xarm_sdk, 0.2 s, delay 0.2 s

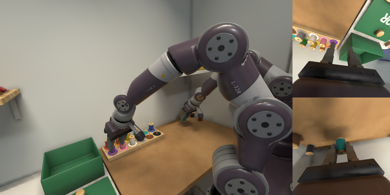R 534 -165 863, 57 -4 -82, 5 100 -1, 31. L 413 374 942, 46 9 -89, -18 98 1, 41. Base. Camera -58 519 1246, 81 -52 -25, -55 -83 -7
right.set_servo_cartesian([533.9, -164.7, 863.3, -179.5, 34.6, 177.3])
right.set_gripper_position(283)
left.set_servo_cartesian([413.2, 373.8, 942.4, 179.6, 27.7, -169.7])
left.set_gripper_position(373)
base.move(0.0, 0.0, 0.0)

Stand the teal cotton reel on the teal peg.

right.set_servo_cartesian([525.9, -90.1, 878.5, -179.4, 34.3, 180.0])
right.set_gripper_position(258)
left.set_servo_cartesian([413.3, 373.8, 942.3, 179.6, 27.8, -169.7])
